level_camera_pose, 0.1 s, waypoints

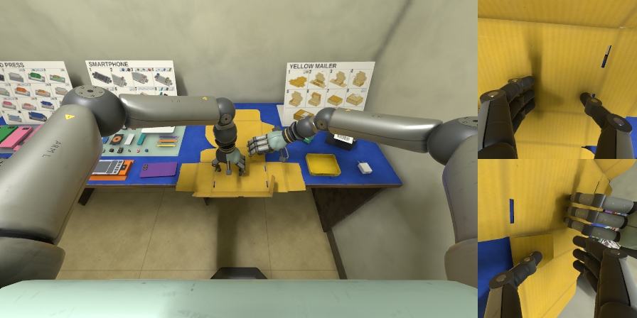R 73 581 495, -73 68 10, -67 -67 -31, 49, tips 0 -34 144, 23 33 146, 0 33 147, -23 33 147. L -39 622 430, 2 100 6, -100 2 0, 74, tips 0 47 145, 23 -45 147, 0 -45 147, -23 -45 147. Base. Head 0 52. Camera 643, 0 79 61, 100 0 0
R518645374427568510433433469049t500500500i500500500m500500500r500500500 L490655357502600506400502500074t500500500i500500500m500500500r500500500 B500500500 E500500

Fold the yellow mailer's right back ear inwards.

R519645374428568510433433468050 L490658357502600507400502502077t500503501i500495501 E501500
